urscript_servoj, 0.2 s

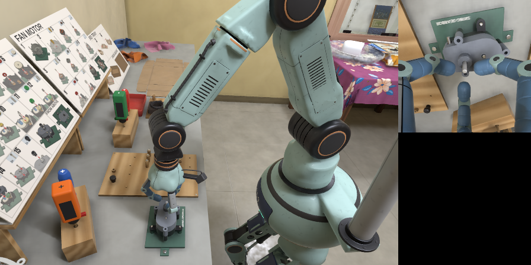R joints -12 18 121 -3 33 -36, 384 89 94, 0 1 -100, 64 77 1, 27, tips 0 -22 132, 19 11 133, -19 10 132. Torso joints 276. Base. Camera 357 527 671, -9 -80 -60, -100 5 8
servoj([-0.2158, 0.3149, 2.1144, -0.0449, 0.5736, -0.6236])
rq_move(206)
set_thumb([0.000, -0.022, 0.132])
set_index([0.019, 0.011, 0.133])
set_middle([-0.019, 0.010, 0.132])
set_torso([0.276])
set_base([0.000, 0.000, 0.0000])

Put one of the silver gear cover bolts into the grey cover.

servoj([-0.1935, 0.2890, 2.1031, -0.0367, 0.6099, -0.6536])
rq_move(221)
set_thumb([0.000, -0.018, 0.132])
set_index([0.014, 0.009, 0.132])
set_middle([-0.015, 0.008, 0.132])
